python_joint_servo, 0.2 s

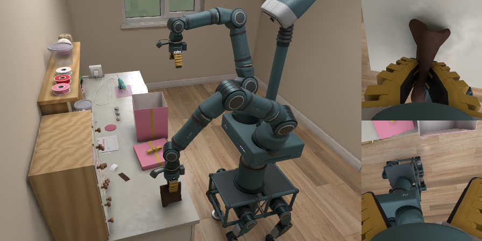R joints -3 3 3 97 -20 83 8, 449 -263 491, 0 0 -100, 0 -100 0, 87. L joints -6 51 -15 93 -20 37 13, 595 219 101, 0 7 -100, 0 -100 -7, 5. Torso joints 104. Camera 814 1058 1038, -24 -80 -55, -96 28 2
right.servo_j([-0.046, 0.045, 0.050, 1.689, -0.353, 1.452, 0.146])
right.gripper.move(0.087)
left.servo_j([-0.104, 0.894, -0.264, 1.620, -0.357, 0.644, 0.222])
left.gripper.move(0.005)
torso.move(0.104)

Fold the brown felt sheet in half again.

right.servo_j([-0.047, 0.045, 0.051, 1.689, -0.354, 1.452, 0.148])
left.servo_j([-0.128, 0.871, -0.370, 1.650, -0.432, 0.636, 0.243])
left.gripper.move(0.006)
